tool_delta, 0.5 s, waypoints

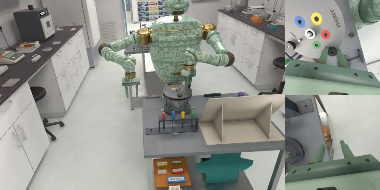R -110 676 1201, 1 98 -20, -100 0 -4, 50. L 256 661 1265, 0 100 0, 64 0 77, 27. Base. Camera 821, -3 49 87, 100 7 0

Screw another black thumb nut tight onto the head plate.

R500500499 L501502503499501636473 B500500500
